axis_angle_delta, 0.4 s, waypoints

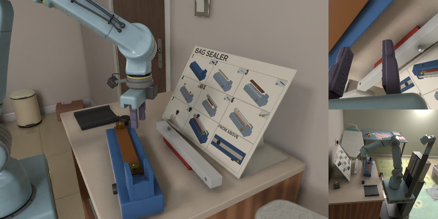R 444 -113 107, -1 1 -100, 71 70 0, 40. Base. Camera 211 -688 398, 43 81 -40, 88 -48 -2

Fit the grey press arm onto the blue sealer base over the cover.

position: 1.7 -2.1 -0.5; rotation: 0.00 -0.01 1.00 44.6
